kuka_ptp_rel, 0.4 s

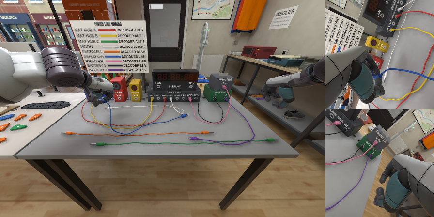R joints 148 83 -98 118 63 -73 32, 698 -500 145, 10 -26 -96, 100 0 10, 5, tips 24 40 133, 26 77 136, 9 54 93. L joints 151 65 -106 124 56 -69 32, 740 302 130, 26 41 -87, -90 43 -7, 1, tips 23 -44 132, 27 -75 135, 9 -56 78. Torso joints 278. Base. Head 0 33. Camera 267 0 398, 84 0 -55, 0 -100 0

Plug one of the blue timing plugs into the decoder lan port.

R: PTP_REL {A1 0.05, A2 0.03, A3 0.04, A4 0.04, A5 0.03, A6 -0.05, A7 -0.02}
L: PTP_REL {A1 -1.66, A2 -7.50, A3 1.67, A4 -5.55, A5 6.03, A6 9.34, A7 -10.31}
L: GRIP(0.0)
